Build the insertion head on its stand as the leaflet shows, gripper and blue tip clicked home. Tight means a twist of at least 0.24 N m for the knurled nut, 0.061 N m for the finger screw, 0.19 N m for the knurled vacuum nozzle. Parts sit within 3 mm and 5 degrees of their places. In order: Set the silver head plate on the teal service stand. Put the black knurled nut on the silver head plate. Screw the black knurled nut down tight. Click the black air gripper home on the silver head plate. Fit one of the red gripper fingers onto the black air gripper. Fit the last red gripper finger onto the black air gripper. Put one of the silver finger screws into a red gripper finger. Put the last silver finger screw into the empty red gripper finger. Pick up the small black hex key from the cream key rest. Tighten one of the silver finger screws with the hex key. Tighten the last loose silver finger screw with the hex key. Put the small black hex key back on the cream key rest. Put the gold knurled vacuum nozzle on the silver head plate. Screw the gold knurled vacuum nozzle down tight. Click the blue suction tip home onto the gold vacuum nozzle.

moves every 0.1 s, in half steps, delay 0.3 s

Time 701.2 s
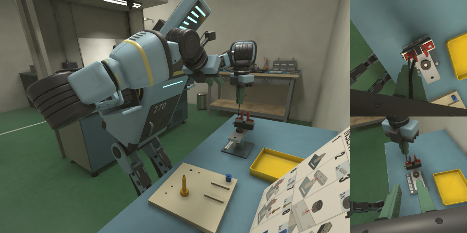C520 R533530407555561558576492436028e440523339 L568561447500600500544500410004e584511522

L500500500498384499500
L501500498498386499500e490474501
L502500501498386499500
L502498501498386499500
L500500500498386499500e488476500
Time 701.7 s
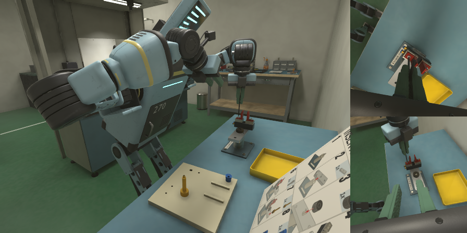C520 R533530407555561558576492436028e440523339 L568561447500600500600500498004e582505523

L500500500500386500500
L500500500500386500500
L502500501499386497500e485470498
L500500500499386497500
L499498502498386499500
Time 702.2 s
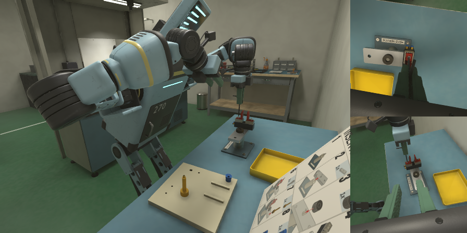C520 R533530407555561558576492436028e440523339 L568561447500600500549500587004e579499523

L499500502498390499500e482472499
L500500500498412499500
L500500500500440500500
L500502500500468500500
L502504501
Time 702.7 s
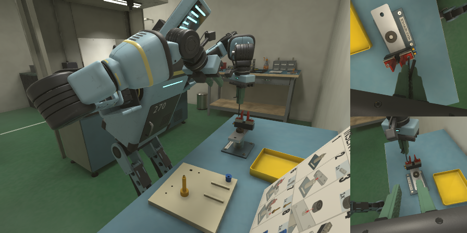C520 R533530407555561558576492436028e440523339 L568561447501600500449500586004e574491522

L500508500
L500510500
hold
hold
L500502500500530500500
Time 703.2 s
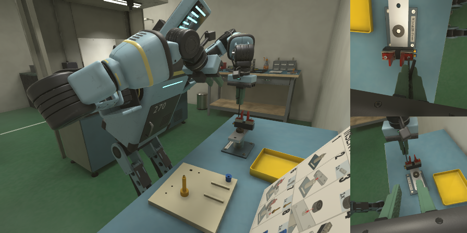C520 R533530407555561558576492436028e440523339 L568563447500600500432500574004e574491522

L500502500502562501500
L501502498502588501500
L501502498501606503500e514524504
L501502498501616503500
L500502500500616500500
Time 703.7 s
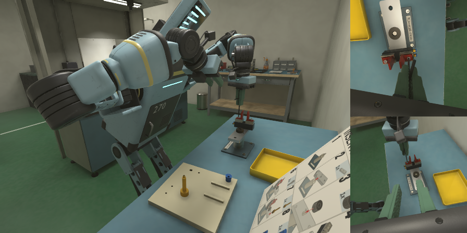C520 R533530407555561558576492436028e440523339 L568563447501600501458500591004e576494522

L500502500500616500500
L501502498501616503500e513526501
L501502498502616501500
L498502499502616501500
L500502500502616501500e510524499
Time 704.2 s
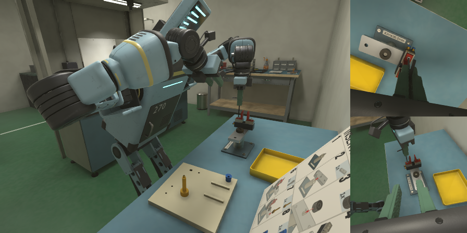C520 R533530407555561558576492436028e440523339 L568563447501600500561500579004e580502523

L500502500501616503500
L500502500501616503500e508520502
L500502500501616503500
L498502499502616501500
L498502499500616500500e507520497
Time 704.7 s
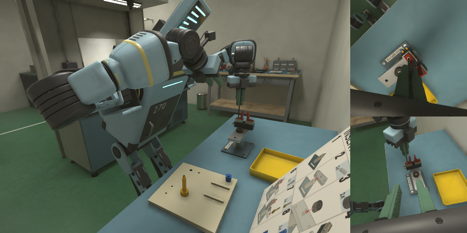C520 R533530407555561558576492436028e440523339 L568563447500600500598500482004e583508522

L500502500501616503500
L500502500501616503500
L500502500501618503500e505520499
L500502500501618503500
L500502500502616501500e504514498
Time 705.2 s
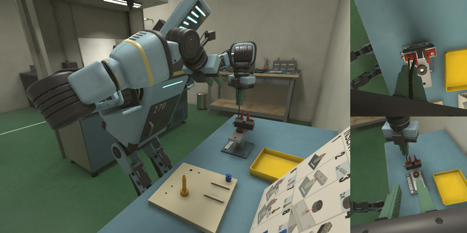C520 R533530407555561558576492436028e440523339 L568563447500600500528500404004e585514522

L500502500502616501500
L500502500502616501500
L500502500501610503500e504512498
L500502500501590503500
L500500500500560500500
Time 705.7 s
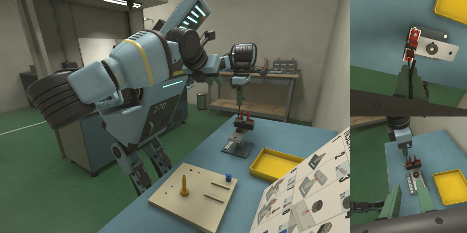C520 R533530407555561558576492436028e440523339 L568563447500600500427500432004e586519521

L500494500500524500500
L500488500500490500500
L498488499500460500500
L498496499498438499500
L500500500498414499500
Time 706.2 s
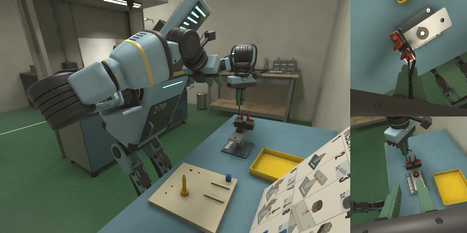C520 R533530407555561558576492436028e440523339 L568563447499600500402500482004e586519521

L502500501498394499500e495480504
L500500500500388500500
L498500499498386499500
L498500499498386499500e495482504
L500500500498386499500
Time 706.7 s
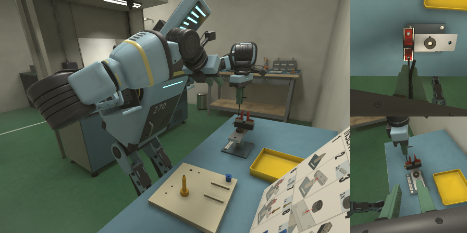C520 R533530407555561558576492436028e440523339 L568561447500600500441500419004e585515521

L501498498498386499500
L501500498498386499500e493478500
L500500500498386499500
L500500500498384499500
L500500500498384499500e492478502
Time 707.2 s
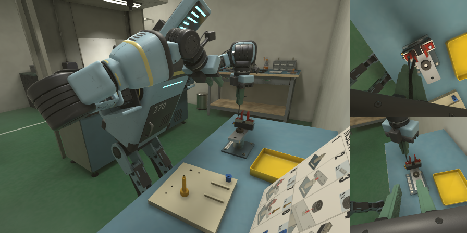C520 R533530407555561558576492436028e440523339 L568561447500600500544500410004e584511522

L501500498498386499500
L500498500498386499500
L502498501498386499500e488474500
L502500501500386500500
L500500500498386499500
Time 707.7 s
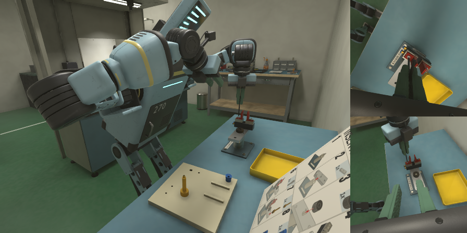C520 R533530407555561558576492436028e440523339 L568562447500600499600500497004e582505523

L500500500499386497500e487472499
L502500501499386497500
L500500500498384499500
L499500502498384499500e484472500
L499498502498386499500
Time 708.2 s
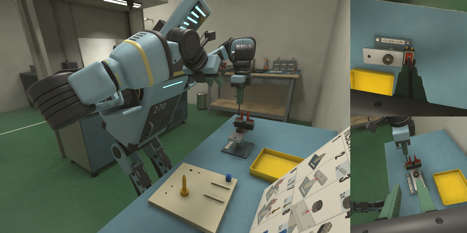C520 R533530407555561558576492436028e440523339 L568561447501600500549500587004e578498523

L500500500498392499500
L500500500500412500500e496492500
L500500500500438500500
L502502501500468500500
L500504500
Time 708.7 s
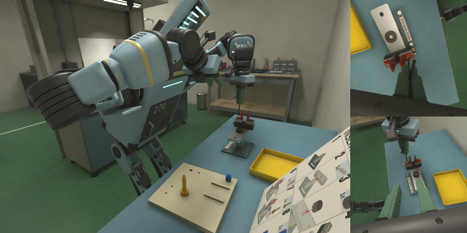C520 R533530407555561558576492436028e440523339 L568562447501600500449500586004e575492522

L499508502
L499512502
hold
hold
hold
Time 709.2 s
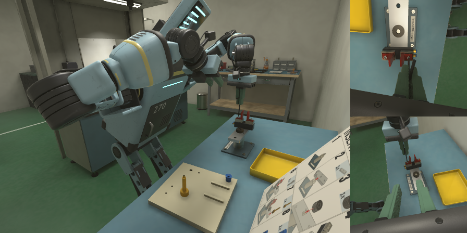C520 R533530407555561558576492436028e440523339 L568563447500600500432500574004e575492522

L500502500500530500500
L501502498502562501500
L501502498502588501500
L501502498502608501500
L501502498501616503500
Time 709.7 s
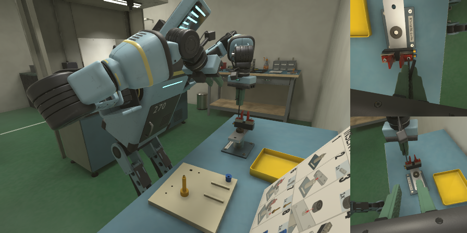C520 R533530407555561558576492436028e440523339 L568563447500600501451500587004e576494522

L501502498501616503500
L500502500499618502500e512526503
L500502500500618500500
L499502497500618500500
L499502497502618501500e509522496
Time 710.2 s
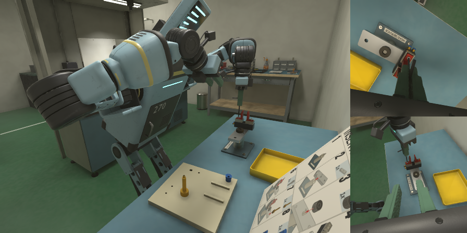C520 R533530407555561558576492436028e440523339 L568563447500600500552500586004e580502523

L501502498501616503500
L500502500501616503500
L498502499499616502500e507520497
L498502499500618500500
L498502499502616501500
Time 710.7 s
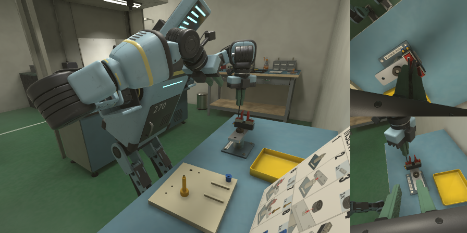C520 R533530407555561558576492436028e440523339 L568563447500600500600500493004e583509522

L500502500501616503500e505518499
L500502500501616503500
L500502500501616503500
L500502500502616501500
L500502500502618501500e504516500
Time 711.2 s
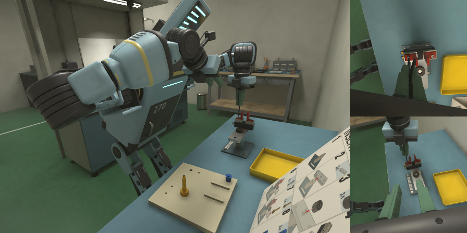C520 R533530407555561558576492436028e440523339 L568563447500600500538500408004e585513522

L500502500501618503500
L500502500501616503500
L500502500502616501500e503516495
L500502500502612501500
L500502500502590501500
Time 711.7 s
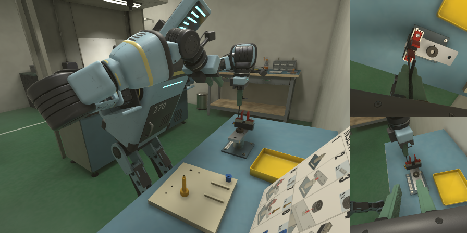C520 R533530407555561558576492436028e440523339 L568563447499600500435500424004e586519521

L500500500502560501500
L500494500500524500500
L498488499500490500500e498486503
L498488499500460500500
L498494499498438499500
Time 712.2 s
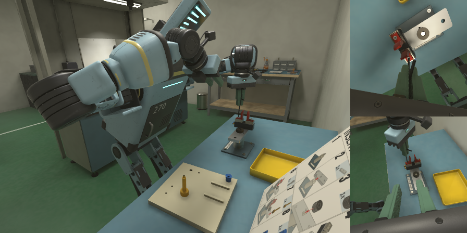C520 R533530407555561558576492436028e440523339 L568563447500600500401500483004e586522520

L500500500498414499500
L502500501498394499500e498486503
L501500498498386499500
L499500497498386499500e495480501
L498502499498386499500
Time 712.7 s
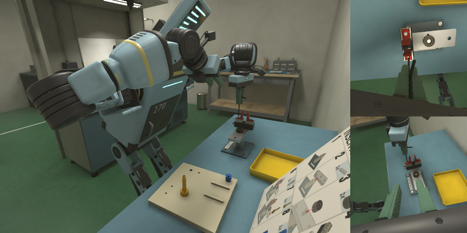C520 R533530407555561558576492436028e440523339 L568562447500600500433500426004e586518521

L500498500498386499500
L500498500498386499500e494478506
L500500500498386499500
L501500498498386499500
L500500500498386499500e492476505
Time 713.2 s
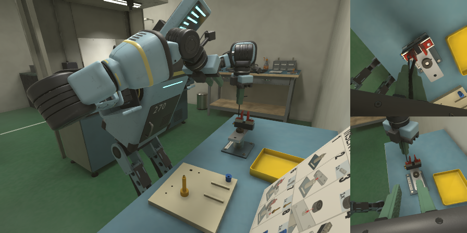C520 R533530407555561558576492436028e440523339 L568562447500600500534500406004e584513522

L500500500498386499500
L502500501498386499500
L502500501498386499500
L502498501498384499500e488472500
L500500500498384499500
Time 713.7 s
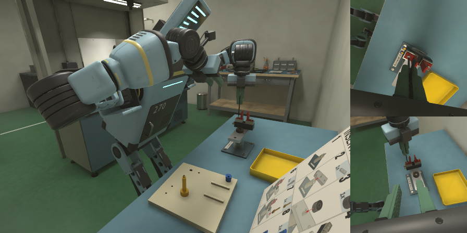C520 R533530407555561558576492436028e440523339 L568562447500600499599500486004e583507523

L500500500498386499500
L500500500500388500500
L500500500500386500500e486472496
L500500500498386499500
L500498500499386497500
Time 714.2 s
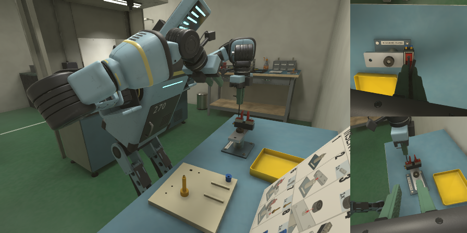C520 R533530407555561558576492436028e440523339 L568562447500600500558500581004e580501523

L501500503498386499500
L500500500498388499500e482470499
L500500500500412500500
L500500500500440500500
L502502501500468500500
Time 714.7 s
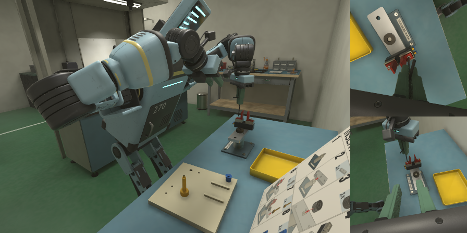C520 R533530407555561558576492436028e440523339 L568562447500600500456500590004e576494523

L501504503
L499508502
L500510500
L500508500
hold
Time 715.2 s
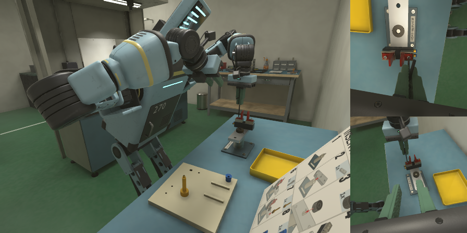C520 R533530407555561558576492436028e440523339 L568563447500600500432500574004e575492522

hold
L500502500500528500506
L500502500500560500500
L501502498502584501500
L501502498502602501500e513522501
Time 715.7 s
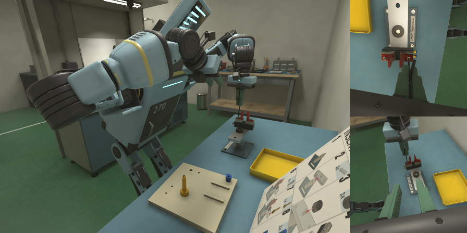C520 R533530407555561558576492436028e440523339 L568563447500600500439500579004e575493522

L501502498502610501500
L501502498500612500500
L500502500500612500500
L500502500501612503500e511522502
L501502498502612501500
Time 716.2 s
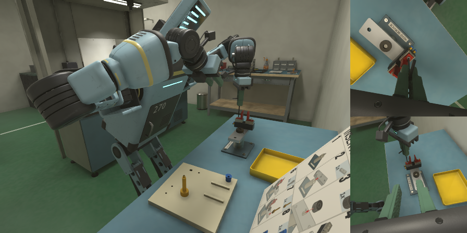C520 R533530407555561558576492436028e440523339 L568563447500600501527499596004e579499522

L499502497502610501500
L498502499500610500500
L498502499499612502500e508520502
L500502500501612503500
L499502497501612503500
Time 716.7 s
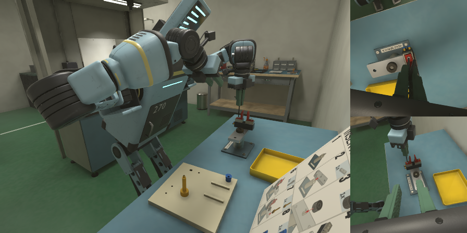C520 R533530407555561558576492436028e440523339 L568563447501600500597499525004e582506522

L498502499502612501500e507518497
L500502500502610501500
L500502500501610503500
L500502500501610503500
L500502500501610503500e505516503
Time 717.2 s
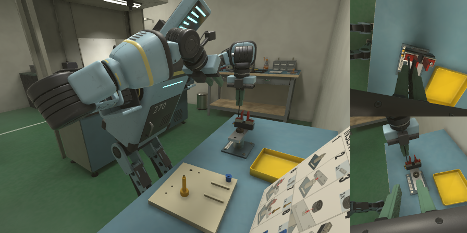C520 R533530407555561558576492436028e440523339 L568563447500600500569500428004e584511522

L500502500501612503500
L500502500500612500500
L500502500500608500500e504516498
L500502500502588501500
L500502500502570501500
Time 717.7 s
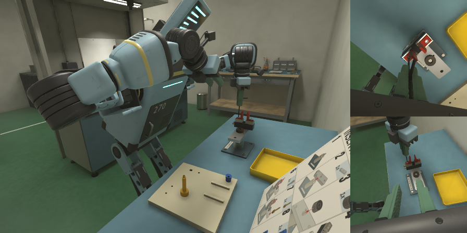C520 R533530407555561558576492436028e440523339 L568563447500600500471500404004e585516522

L500502500502564501500
L500502500500562500500e501506498
L500502500500562500500
L500502500502558501500
L500502500502536501506
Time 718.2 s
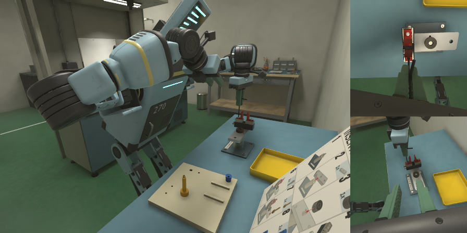C520 R533530407555561558576492436028e440523339 L568563447500600500416500446004e586519521

hold
hold
hold
hold
L498502499501484498504
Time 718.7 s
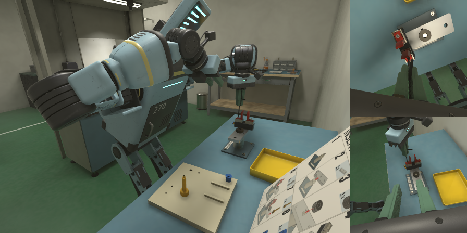C520 R533530407555561558576492436028e440523339 L568563447499600500405499470004e586521521

L498502499501468498500
L498502499500462500500
L500502500500462500500e500488504
L500498500500476500500
L500494500
L500492500
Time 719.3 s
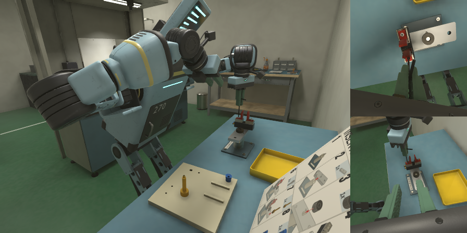C520 R533530407555561558576492436028e440523339 L568563447500600500415500447004e586519521

hold
hold
hold
L501472498500488500490
L501446498500472500500
L505444496498440499500
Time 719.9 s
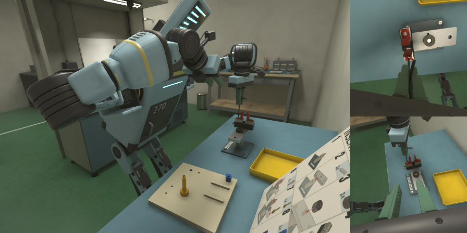C520 R533530407555561558576492436028e440523339 L568562447500600500417500444004e586518521

L508456495498410499500
L509468494498398499500e488464497
L510476492498396499500e488466497
L510482492498394499500e489472498
L510486492498394499500e489474498
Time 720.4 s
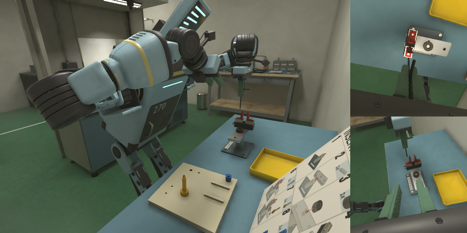C520 R533530407555561558576492436028e440523339 L569551446500600500457500410004e583509520

L510490495498394499500e490476501
L510490495498394499500e490478501
L509492494498394499500e489478498
L509494494498394499500e489478498
L510494492498394499500e488476497
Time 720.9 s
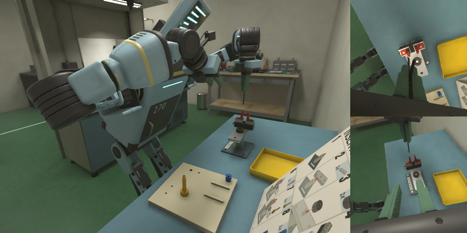C520 R533530407555561558576492436028e440523339 L572546444500600500553500415004e580502520

L511496493498394499500e489478496
L510498495498394499500e488478497
L509498494498394499500e487478494
L509498494500396500500e487480494
L509500494498396499500e485478493
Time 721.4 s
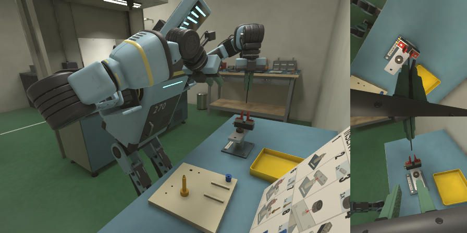C520 R533530407555561558576492436028e440523339 L575545442500600500600500500004e577496519

L511504493499394497500e485480493
L511504493498394499500e486480492
L509508494498394499500
L509516494498394499500
L509530494500398500500e503508490
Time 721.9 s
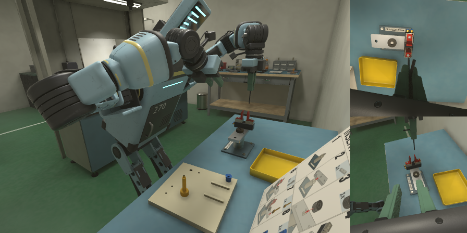C520 R533530407555561558576492436028e440523339 L577545440501600500554500584004e573491517

L510538495500406500500
L508548495500438500500
L502548497500472500500
L500530500500490500500
hold
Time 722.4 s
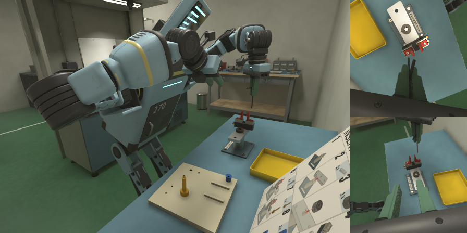C520 R533530407555561558576492436028e440523339 L580553439500600501465499594004e573491515

L502500501
hold
L500500500
hold
L500502500
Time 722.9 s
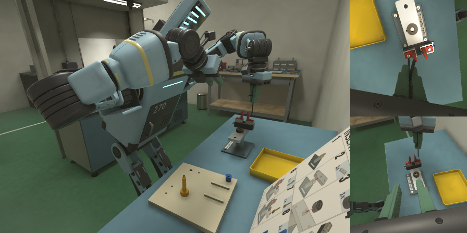C520 R533530407555561558576492436028e440523339 L580558438500600500458499591004e574492515

L500510500
L500518500498500499500
L500518500
L502514501
L500512500
L500510500
hold
